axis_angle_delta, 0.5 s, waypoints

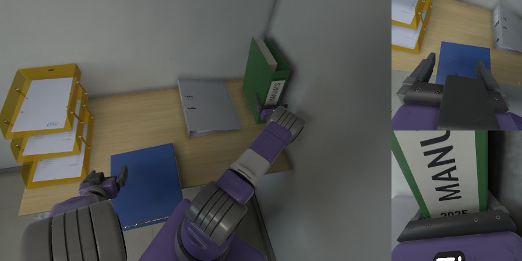R 131 -815 157, 67 -74 2, -74 -67 0, 82. L 393 -100 269, 52 -56 -64, -71 -70 4, 94. Camera 9 -55 952, 30 -43 -85, -82 -58 0

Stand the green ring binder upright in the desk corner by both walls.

right position: 2.6 -2.9 -3.4; rotation: 0.81 0.53 -0.26 1.2; gripper: 7.2
left position: 0.1 0.0 -0.1; rotation: 0.63 0.72 0.30 0.8
